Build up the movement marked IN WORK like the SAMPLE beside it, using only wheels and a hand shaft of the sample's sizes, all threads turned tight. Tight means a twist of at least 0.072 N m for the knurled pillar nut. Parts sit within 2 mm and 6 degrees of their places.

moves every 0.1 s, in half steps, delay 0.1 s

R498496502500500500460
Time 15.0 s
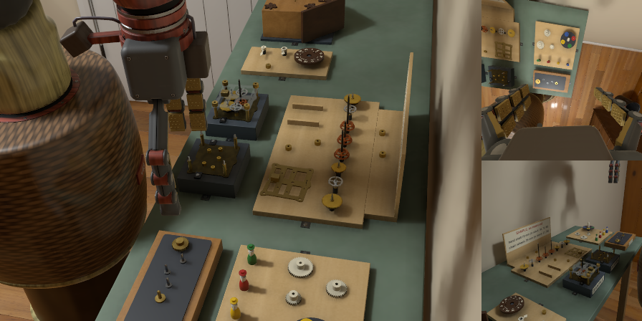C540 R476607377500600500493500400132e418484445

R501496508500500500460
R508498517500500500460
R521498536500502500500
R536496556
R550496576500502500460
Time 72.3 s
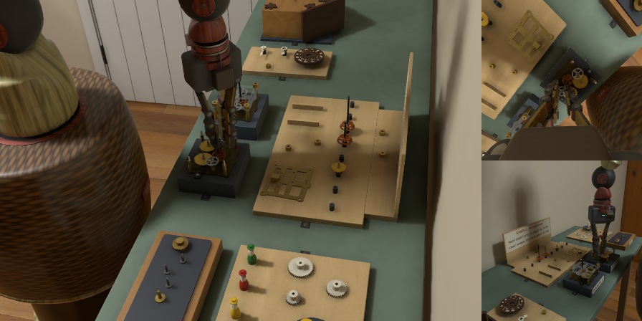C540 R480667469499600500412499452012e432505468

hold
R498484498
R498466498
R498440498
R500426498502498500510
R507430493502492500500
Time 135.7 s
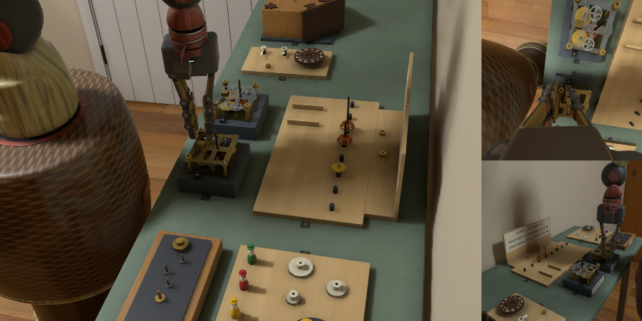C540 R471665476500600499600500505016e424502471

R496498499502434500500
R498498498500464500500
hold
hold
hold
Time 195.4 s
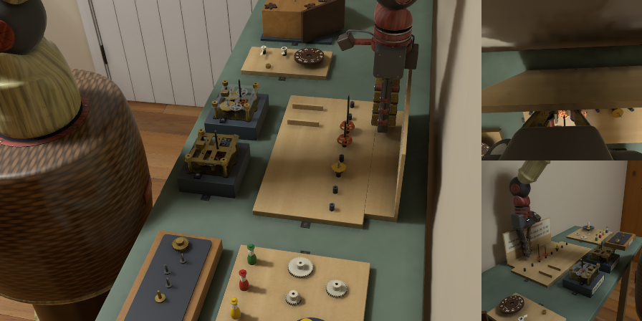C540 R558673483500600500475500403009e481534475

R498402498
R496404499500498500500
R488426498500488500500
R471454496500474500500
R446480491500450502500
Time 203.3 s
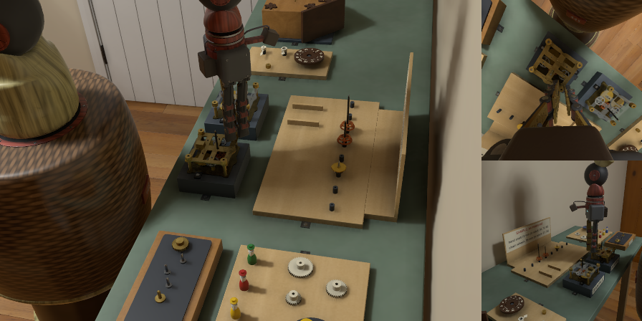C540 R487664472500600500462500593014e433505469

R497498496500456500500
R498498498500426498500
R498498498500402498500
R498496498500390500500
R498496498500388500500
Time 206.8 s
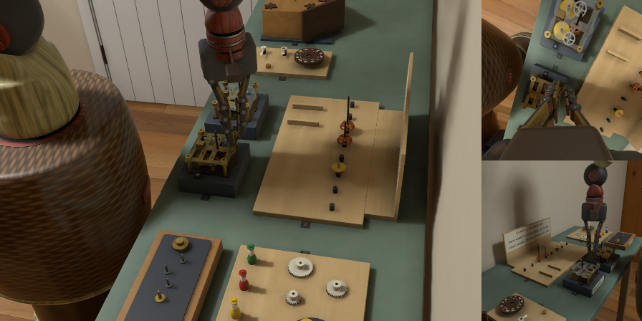C540 R487665471500600500598501518009e434505469

R498498498500612498500
R498496498500612500500
R498496498500608500500
R498496498500584500500
R498496498502556500500
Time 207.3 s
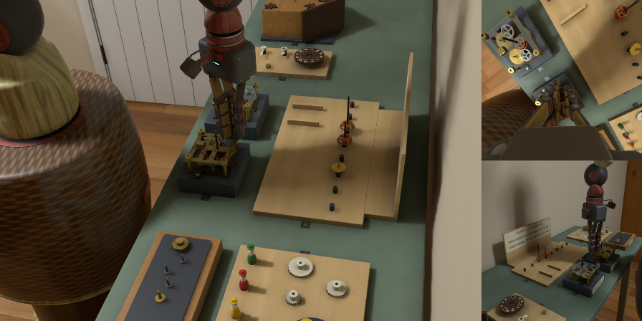C540 R487665471500600500565500424009e434505469

R498496498502540500500
R498496498500538500500
R498496498500536500500
R498496498500542500500
R498496498500566500500
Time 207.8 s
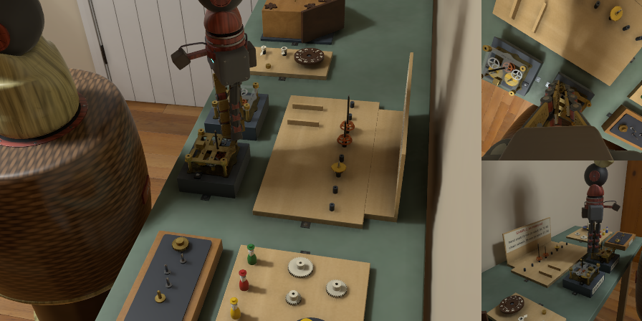C540 R487665471500600500529500404009e434505469

R498496498500592500500
R498496498500608500500
R498496498500608500500
R498496498500584500500
R498496498500556498500
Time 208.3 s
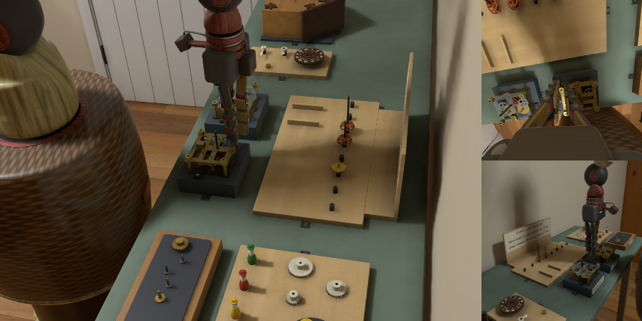C540 R487665471500600500454500411009e434505469

R498496498500540498500
R498496498500538500500
R498496498500538500500
R498496498500542500500
R498496498500566500500
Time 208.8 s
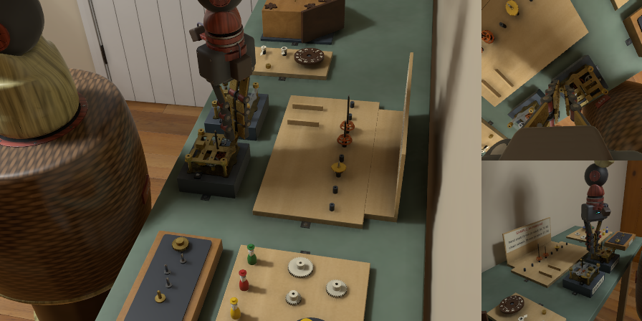C540 R486665471500600500422500437009e434505469

R498496498500592500500
R498496498500608500500
R498496500500612498500
R498496500500612498500
R498496498500612500500
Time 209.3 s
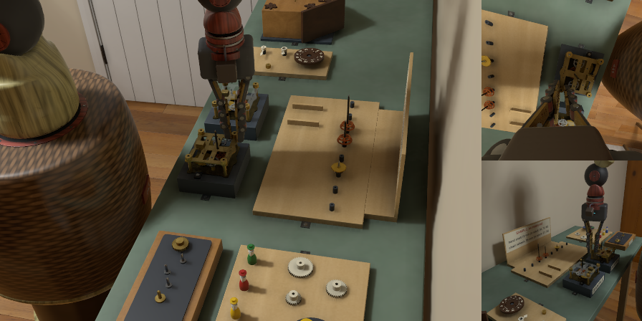C540 R486665471500600500401500510009e434505469

R500496498500612500500
R500496498500610500507
R498496498500590500500
R498496498500566500500
R498496498500536500500
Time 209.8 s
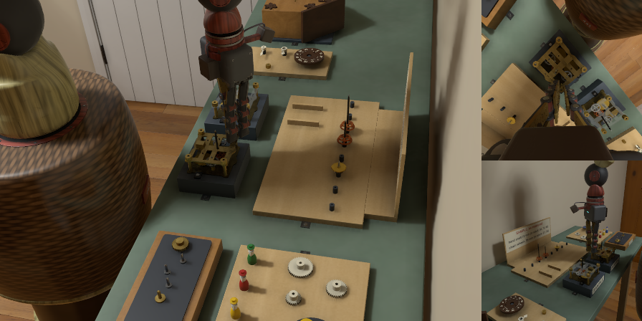C540 R487665472500600500449500586010e434505469

R498496498500510500500
R498496498500480500500
R498496498500454500500
R498498498500424500500
R498498498500402500500
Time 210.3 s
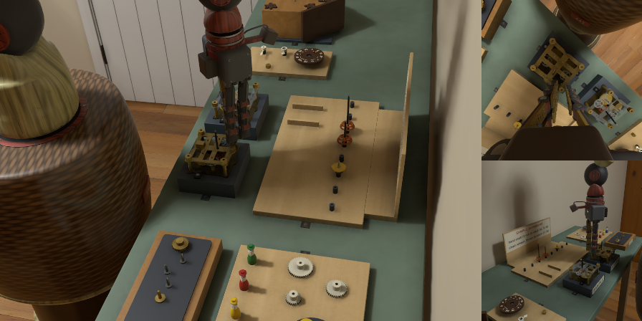C540 R487665471500600500450500586016e433505469

R498498498500390500500
R498496498502388500500
R498496498502388500500
R497496496500388500500
R497498496500388500500
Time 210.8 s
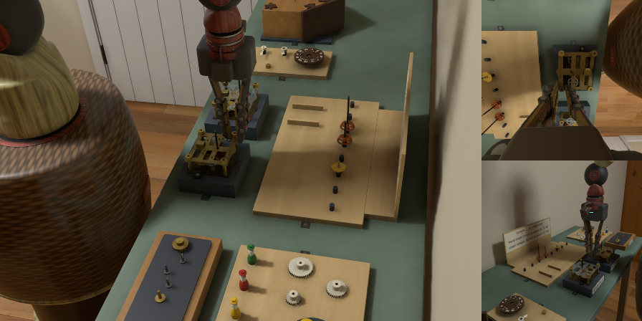C540 R487665471500600500401500512016e433505469

R498498498500388500500
R498498498502388500500
R500496498502388500500
R499496496500388500500
R500498498500388500500
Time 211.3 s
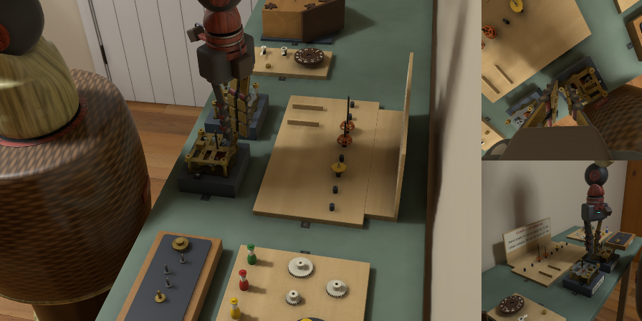C540 R486665471500600500435500424016e433505469

R498498498500388500500
R498498498500388500500
R498496498500386500500
R500496500502386500500
R500496500502388500500
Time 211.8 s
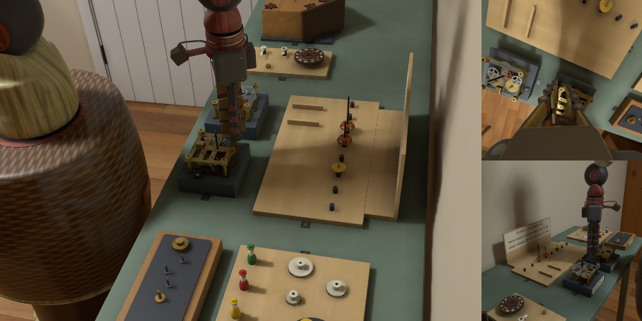C540 R487665471500600500528500404016e433505469

R500498498500388500500
R498498498500388500500
R498498498500388500500
R498498500500388500500
R498498500500390500491
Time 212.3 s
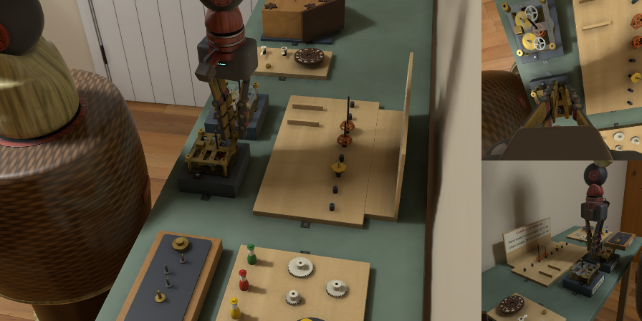C540 R487665471499600500595501470016e434505469

R498498500502410500500
R498498498502434500500
R498498498500464498500
hold
hold
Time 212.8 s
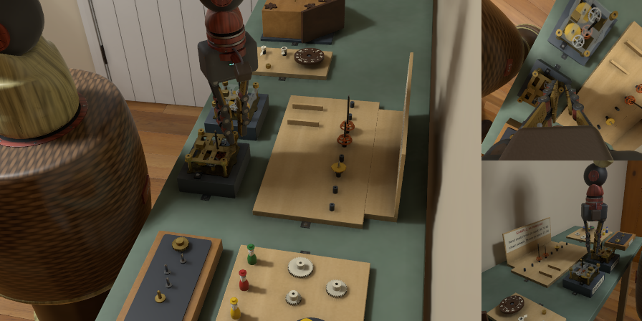C540 R487665471500600500593500538014e434505469

hold
hold
hold
R498496498500522500500
R500496498500546500500
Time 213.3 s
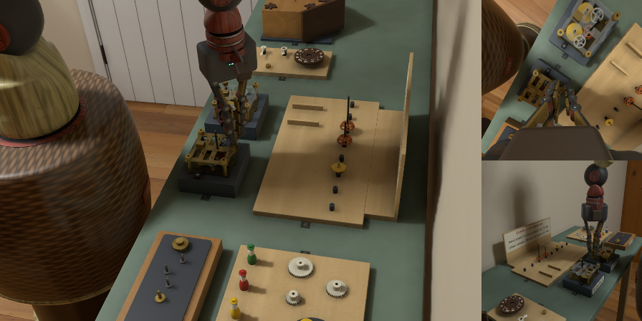C540 R487665471500600500592500538009e434505469

R500496498502576500500
R498496498502598500500
R498496498500610500500
R498496498500612500500
R498496498500612500500
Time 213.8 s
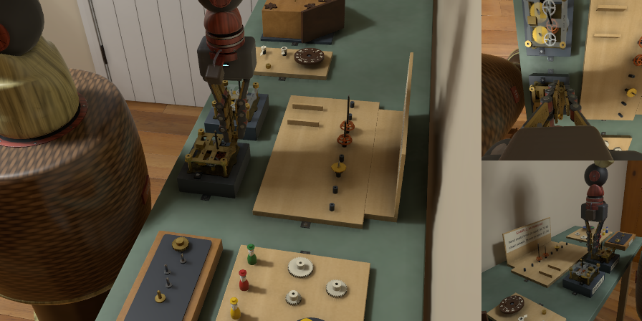C540 R487665471500600500596500472009e434505469

R498496498500614500500
R498496498500612500500
R498496498500612500500
R498496498500612500500
R498496498500614500500
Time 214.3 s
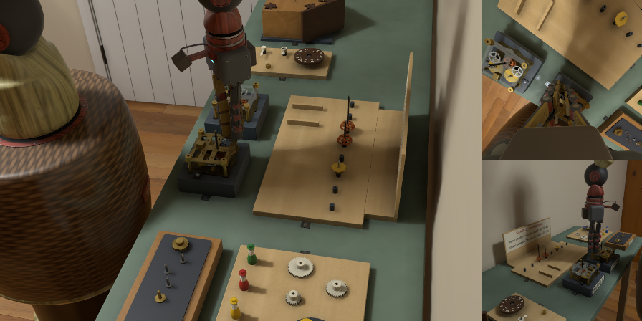C540 R487665471500600500530500405009e434505469

R498496498500614500500
R498496498500612498500
R498496498500612498500
R498496498500612500500
R498496498502612500500
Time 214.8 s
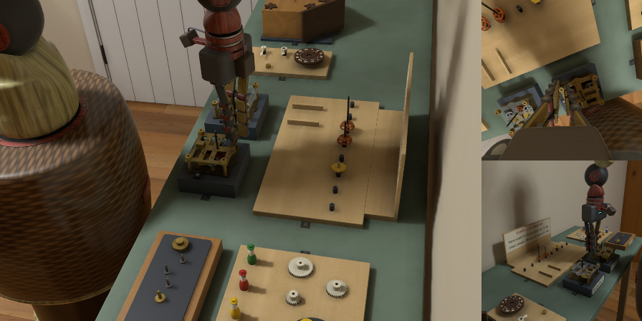C540 R486665471500600499445500417009e434505469

R498496498500612498500
R498496498500612498500
R498496500500612500500
R498496498500614500500
R498496498500614500500
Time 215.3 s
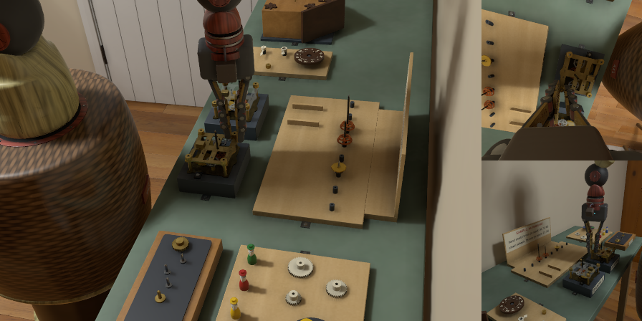C540 R486665471500600500400500500009e434505469

R498496498500612498500
R498496498500608498507
R498496498500590500500
R498494498500566500500
R498494498500536500500
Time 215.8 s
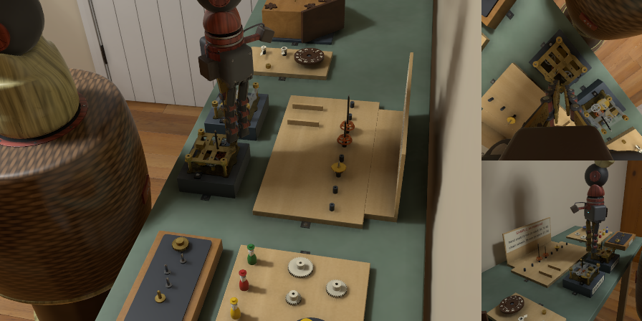C540 R487665472500600500449500586010e434505469

R498496500500510500500
R498496500500480500500
R498496498500454500500
R497496496500424500500
R497498496500402500500
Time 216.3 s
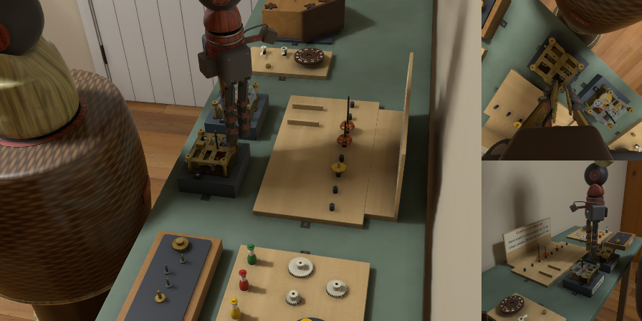C540 R487664472500600500450500586016e433505469

R498498498500390500500
R498498498500388500500
R498498498500388500500
R497496496502388500500
R497496496502388500500
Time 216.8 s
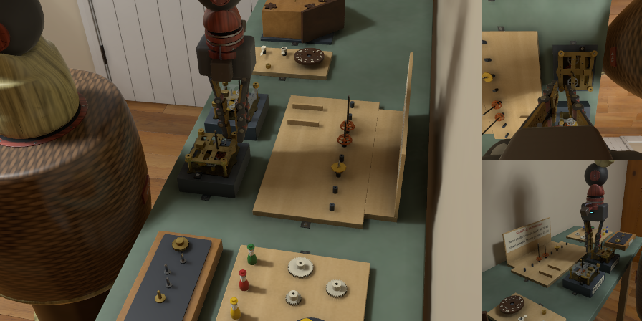C540 R486665471500600499401500512016e433505469

R499496496500388500500
R498498498500388500500
R498498500500388500500
R498498498500388500500
R500498498500388500500
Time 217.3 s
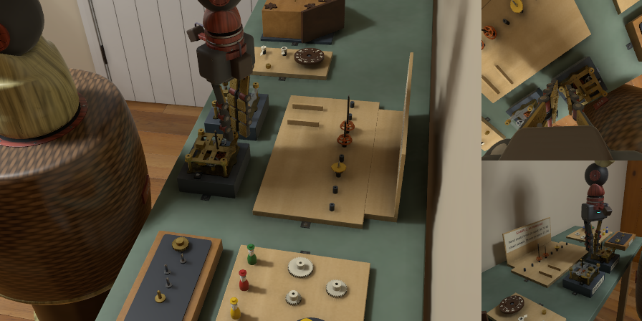C540 R486665471500600500435500424016e433505469

R500498498500388500500
R500496498500386500500
R500496498500386500500
R498496498502388500500
R498498498502388500500
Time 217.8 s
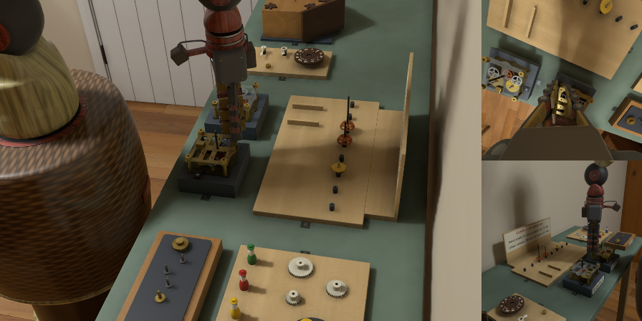C540 R487664471500600500528500404016e433505469

R498498498500388500500
R500498500500388500500
R500496500500388500500
R498498500500388500500
R498498498500390500484
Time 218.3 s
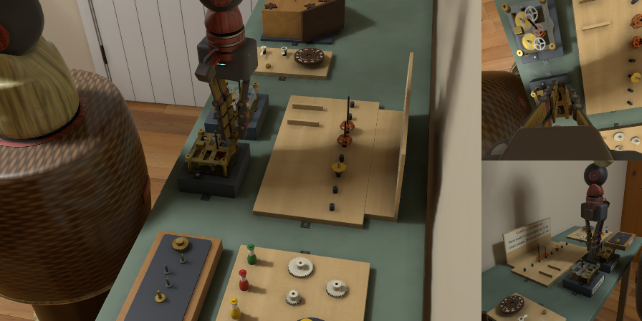C540 R487665471500600500595500470016e434505469

R498498498500410500500
R498496498500434500500
R498498498500464500500
hold
hold
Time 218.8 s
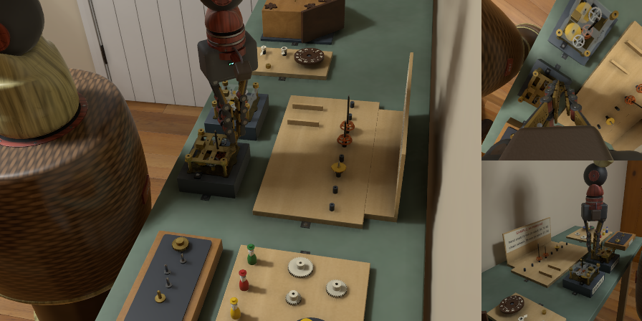C540 R487665471499600500593501536010e434505469

hold
R498498498500522498500
R498498498500546498500
R498498498500576500500
R498498498502598500500
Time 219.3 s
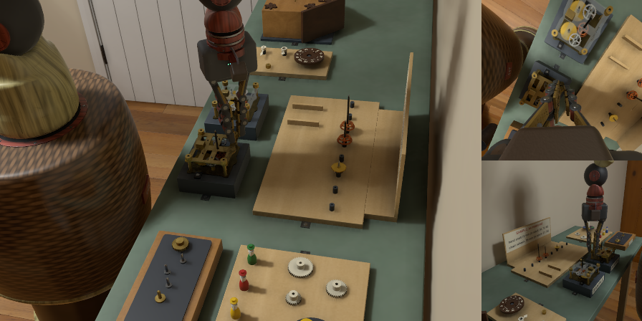C540 R487665471500600500597500524009e434505469

R498498498500608500500
R498498498500606500500
R498498498500582500500
R498498498500556500500
R498498498500542500500
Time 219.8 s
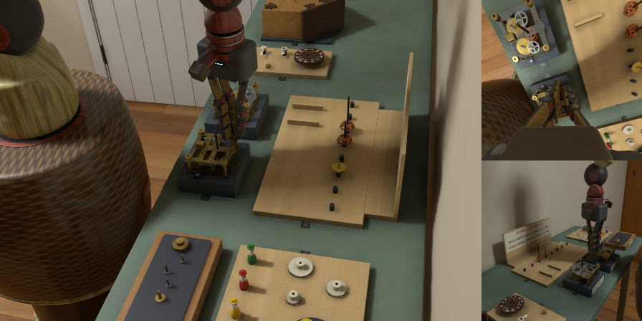C540 R487665471500600500583500444009e434505469

R498498498500538500500
R498498498500536500500
R498498498500542500500
R498498498500566500500
R498498498500592500500
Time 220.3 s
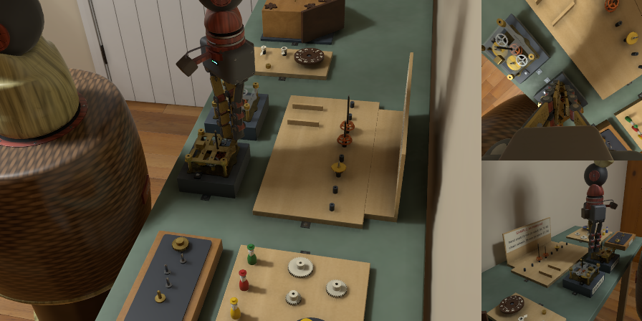C540 R487665471500600500558500418009e434505469

R498498498500608500500
R498498498500612498500
R498498498500612498500
R498498498500612500500
R498498498500612500500
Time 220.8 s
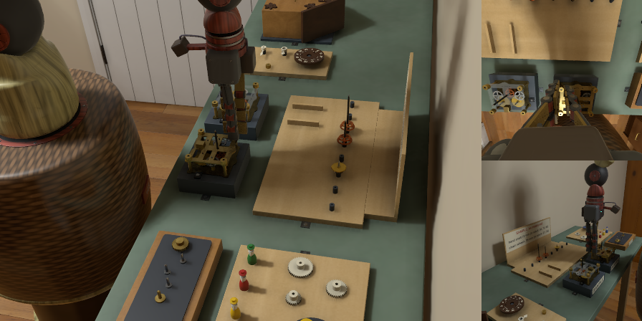C540 R487665471500600500472500404009e433505469

R498498498500612500500
R498498498500612498500
R498498498500608498500
R498496498500588500500
R498496498500566500500
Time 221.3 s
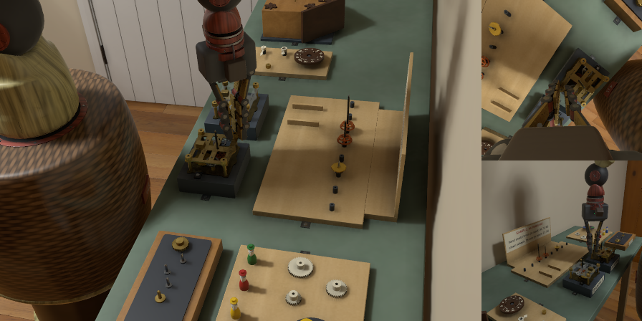C540 R486665471500600500408500460009e433505469

R498496498500546500500
R498496498500532500500
R498496498500520500500
R498496498500512500500
R498496498500510500500
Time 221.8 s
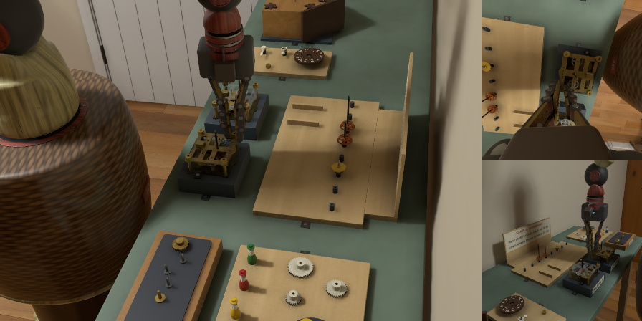C540 R486665471500600500400500508009e433505469

R498496498500508500500
R498496498500508500500
R498496498500508500500
R498496498500516500500
R498496498500522500500
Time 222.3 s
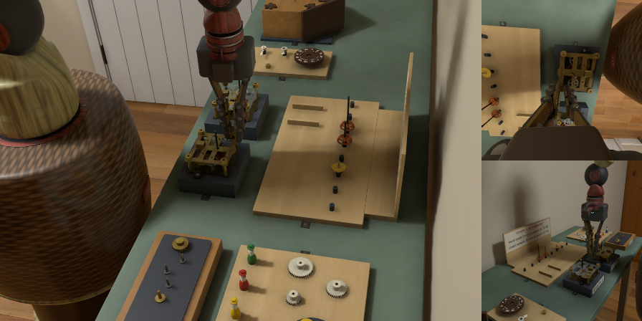C540 R486665471500600500401500516009e433505469

R498496498500524500500
R498496498500524500500
R498496498500526500500
R498496498500526500500
R498496498500526500500
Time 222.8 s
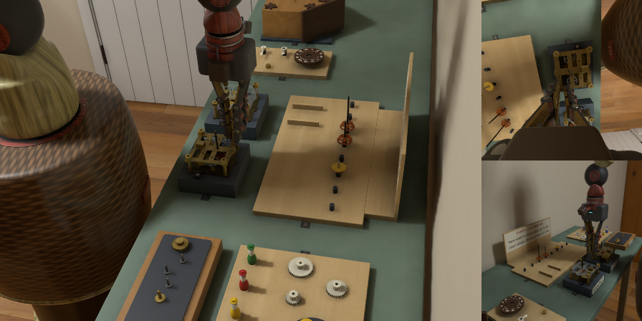C540 R486665471500600500407500536009e433505469

R498496498500526500500
R498496498500526500500
R498496498500524500500
R498496498500524500500
R498496498500526500500
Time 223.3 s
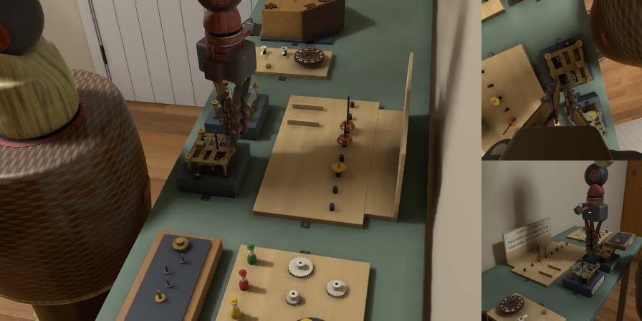C540 R486665471500600500416500555009e433505469

R498496498500526500500
R498496498500526500500
R498496498500526500500
R498496498500524500500
R498496498500518500500
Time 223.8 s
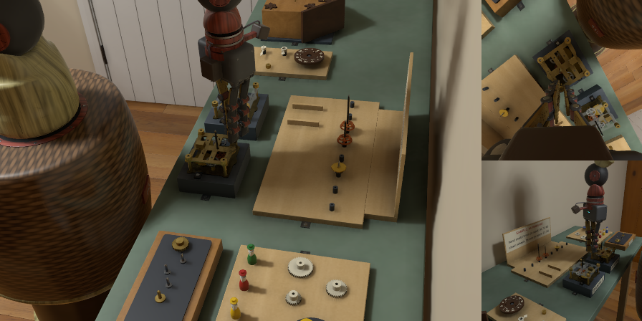C540 R486665472500600500432500573009e433505469

R498496498500512500500
R498498498500496500500
hold
hold
hold
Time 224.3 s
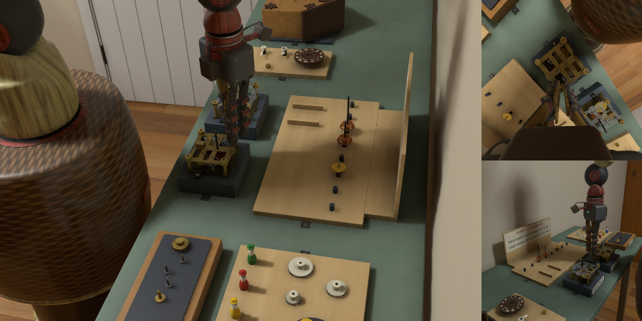C540 R486665472500600500436500577009e433505469

hold
R498498498500514500500
R498498498500528500500
R498498498500526500500
hold
hold
